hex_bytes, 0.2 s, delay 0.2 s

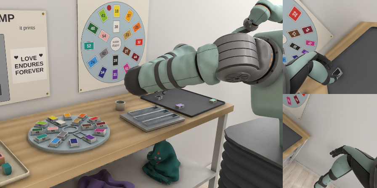R 436 190 1300, 0 100 0, -55 0 84, 81, tips 13 -10 103, 18 89 104, 3 90 105. L 98 357 1149, -3 100 2, 79 4 -61, 25, tips 12 -21 104, 18 -58 105, 4 -58 105. Base. Camera 1199, 2 31 95, 100 -5 0

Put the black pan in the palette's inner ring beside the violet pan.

8008008008008008000008008008008008008008008008007F77F77FE800800800B04800800800800800800800800800800800800
